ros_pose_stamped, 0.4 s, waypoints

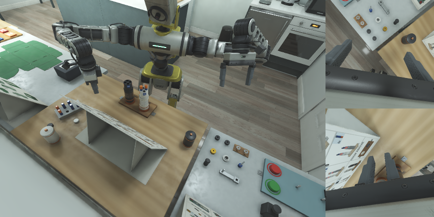R 407 -245 181, 0 0 -100, -85 -52 0, 22. L 337 373 304, 45 16 -88, 34 -94 0, 110. Base. Camera 901 140 704, -65 -7 -75, -19 98 7
right_pose: {position: {x: 0.4073, y: -0.2453, z: 0.1810}, orientation: {x: -0.872, y: 0.489, z: 0.000, w: 0.002}}
right_gripper: {position: 0.0216}
left_pose: {position: {x: 0.3371, y: 0.3728, z: 0.3036}, orientation: {x: -0.954, y: -0.169, z: -0.244, w: 0.042}}
left_gripper: {position: 0.1100}
base: {forward: 0.0000, left: 0.0000, turn_left: 0.000}

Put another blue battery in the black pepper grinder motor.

right_pose: {position: {x: 0.4625, y: -0.3869, z: 0.1342}, orientation: {x: -0.787, y: 0.617, z: -0.002, w: -0.001}}
left_pose: {position: {x: 0.3372, y: 0.3729, z: 0.3035}, orientation: {x: -0.954, y: -0.170, z: -0.244, w: 0.042}}
